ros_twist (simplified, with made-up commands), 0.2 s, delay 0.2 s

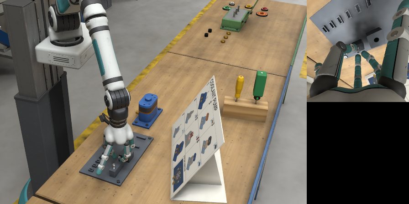R 452 -414 62, 0 0 -100, 100 4 0, 20, tips 0 -18 147, 110 -36 132, 10 15 147, -10 15 147, -112 -36 130. Base. Camera 853 -1444 1020, -22 81 -55, 96 28 3

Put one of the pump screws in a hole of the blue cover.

twist: {linear: {x: 0.000, y: 0.001, z: -0.006}, angular: {x: 0.00, y: 0.00, z: 0.00}}
gripper: {position: 0.020}
thumb: {thumb_x: 0.000, thumb_y: 0.000, thumb_z: 0.000}
index: {index_x: 0.000, index_y: 0.000, index_z: 0.000}
middle: {middle_x: 0.000, middle_y: 0.000, middle_z: 0.000}
ring: {ring_x: 0.000, ring_y: 0.000, ring_z: 0.000}
little: {little_x: 0.000, little_y: 0.000, little_z: 0.000}
cmd_vel: {linear: {x: 0.000, y: 0.000}, angular: {z: 0.00}}
